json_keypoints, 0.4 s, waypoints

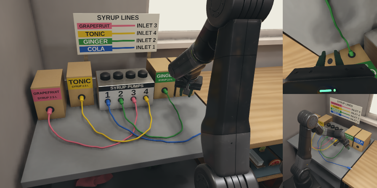R 572 -16 86, 45 -10 -89, 23 97 1, 28. Camera -271 242 575, 86 -5 -51, -3 -100 5
{"arm": {"points": [518.2, -4.3, 192.5, 566.8, -39.0, 85.8, 577.6, 7.3, 86.2]}}

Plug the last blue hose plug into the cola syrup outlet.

{"arm": {"points": [467.7, -56.9, 191.2, 496.8, -110.0, 84.8, 526.5, -72.8, 85.0]}}
